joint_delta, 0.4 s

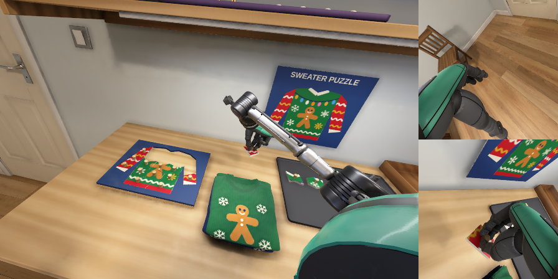R joints 39 58 -17 95 24 -114 92, 484 -519 108, 1 0 -100, -5 -100 -1, 5, tips 15 36 124, 23 56 126, 6 57 125, -10 41 61, -21 40 56. L joints -16 36 65 132 54 -99 8, 300 520 166, 1 -1 -100, -91 -41 0, 96, tips 15 12 123, 21 -106 124, 4 -106 125, -13 -107 122, -28 -104 102. Torso joints 225. Base. Head -34 27. Camera 142 -51 494, 66 -50 -56, -55 -83 8

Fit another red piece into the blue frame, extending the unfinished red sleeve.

R796500114439668484717495t500503499i500498499m500498500r500500500l500500500 L500500499499500501500500 B500500500
